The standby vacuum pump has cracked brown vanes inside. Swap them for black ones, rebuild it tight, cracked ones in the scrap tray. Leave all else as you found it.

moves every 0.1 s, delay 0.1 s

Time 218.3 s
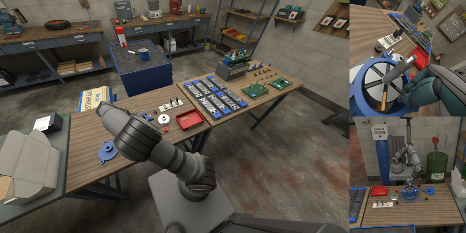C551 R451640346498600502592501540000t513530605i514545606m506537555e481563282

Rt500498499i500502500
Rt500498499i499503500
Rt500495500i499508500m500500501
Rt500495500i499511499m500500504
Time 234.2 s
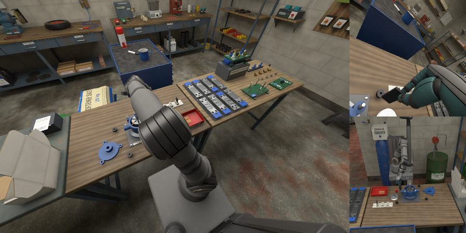C551 R463617372500600504518496598000t513531605i514544606m506537557e498552280

R481508451
R489515469
R495515485
R498511494
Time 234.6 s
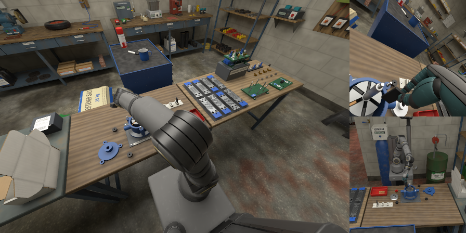C551 R457620356500600504516496599000t513531605i514544606m506537557e506548274

R500506498
R500504500t502507498i500494498m500500499
R501503501
R501502501
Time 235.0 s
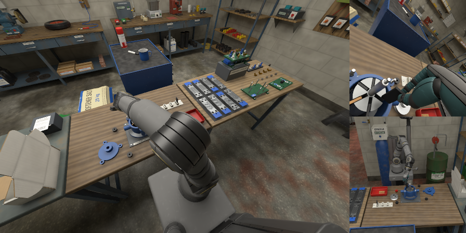C551 R456622355500600503517497599000t513531605i514544606m506537557e505549273

hold
hold
R500500501
hold
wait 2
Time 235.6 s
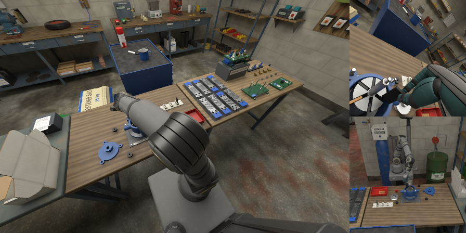C551 R456623355500600503517497599000t513531605i514545606m506537556e504549273

R501503500501496501500
R502506500501493501500
R502507500501493501500
R502506501
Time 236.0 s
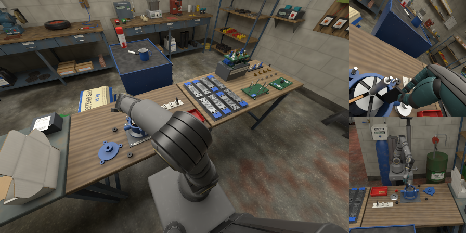C551 R456624355499600504512496599000t513531605i514545606m506537556e505549273

R501505501
R501504501
R501504501
R501504501
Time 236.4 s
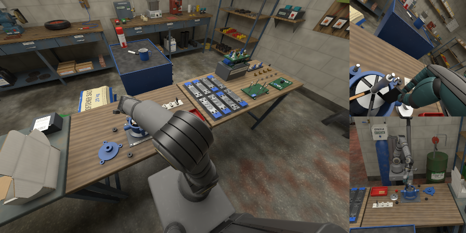C551 R457626355499600504510496599000t513531605i514545606m506537556e506548274

hold
hold
hold
hold
R500509501
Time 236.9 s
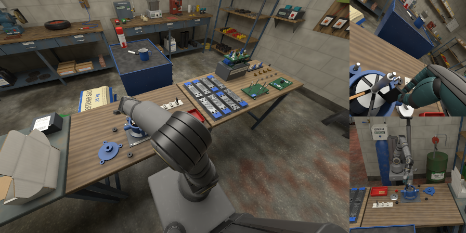C551 R457626355499600504510496599000t513531605i514545606m506537556e505549273

R500519501
R500528500
R501532501
R501529501
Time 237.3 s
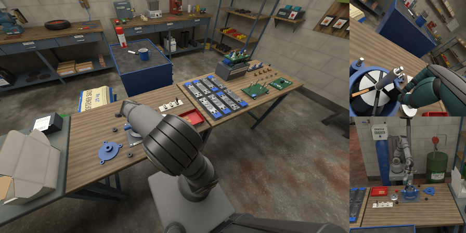C551 R457633355499600505510496599000t513531605i514545606m506537556e501550273

R501523501t501506498i501495498
R500515500t500502500i500498500
R500508499t500499500i500501500
Rt500498500i500501500
